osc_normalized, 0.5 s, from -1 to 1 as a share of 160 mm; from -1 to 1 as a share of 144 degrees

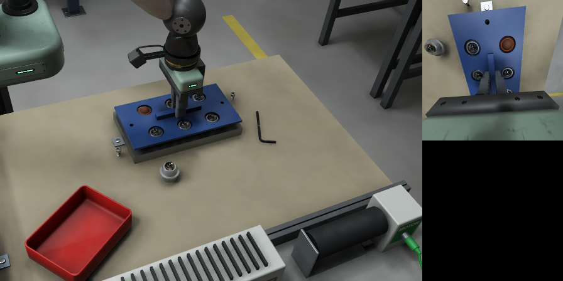R 459 373 54, 0 0 -100, -100 0 0, 12. Camera 1154 51 751, -60 36 -71, 42 90 9

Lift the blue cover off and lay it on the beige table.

[-0.035, -0.301, 0.163, 0.000, 0.000, 0.142, 0.99]
